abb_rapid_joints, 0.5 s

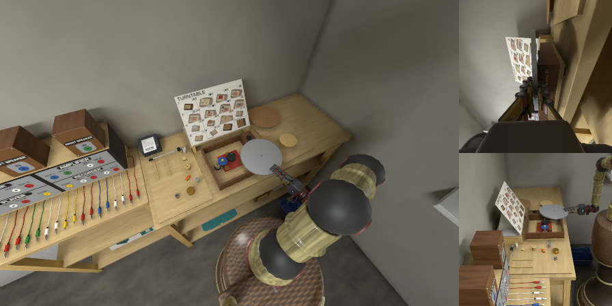R joints 75 28 73 76 85 96 -89, 388 -276 76, 94 33 9, 10 0 -100, 10. Torso joints 277. Base. Camera 41 155 900, 54 -24 -80, -41 -91 0
MoveAbsJ [75.3,27.7,73.3,76.0,85.3,95.6,-88.8], vmax, fine, tool0;
g_MoveTo 9.5;
Set_torso [277.0];
Set_base [0.0,0.0,0.0];

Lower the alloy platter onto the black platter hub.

MoveAbsJ [75.5,25.1,73.1,78.1,85.4,95.7,-88.2], vmax, fine, tool0;
g_MoveTo 0.4;
